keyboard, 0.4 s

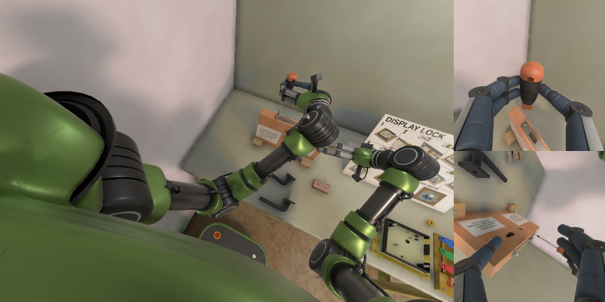R 356 593 329, -78 41 47, -56 -79 -24, 90, tips 0 -54 145, 12 53 147, -12 53 146. L 215 447 496, -35 29 89, 93 0 36, 25, tips 0 22 144, 12 -20 146, -12 -20 146. Base. Camera 825, 0 88 48, 100 0 0

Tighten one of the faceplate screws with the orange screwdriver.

R> x1 L> a1 f10 w1 e10 x15
